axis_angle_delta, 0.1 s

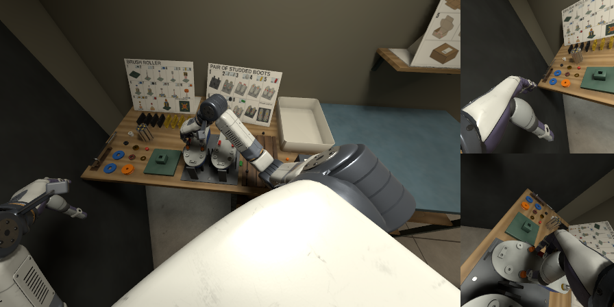R 534 -195 159, 3 -3 -100, 77 64 0, 29, tips 15 16 124, 15 77 126, 6 43 74, -10 40 66, -21 39 59. L 497 197 253, 18 -9 -98, -98 -8 -18, 96, tips 15 12 123, 21 -106 124, 4 -106 125, -13 -107 122, -28 -104 102. Base. Head -40 54. Camera 106 -46 671, 45 -37 -81, -64 -77 0

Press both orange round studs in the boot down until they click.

right position: 0.2 0.1 -0.2; rotation: 0.38 0.32 0.87 4.2; thumb: 0.0 0.0 0.0; index: 0.0 0.0 0.0; middle: 0.0 0.0 0.0; ring: 0.0 0.0 0.0; little: 0.0 0.0 0.0
left position: 0.0 0.0 0.0
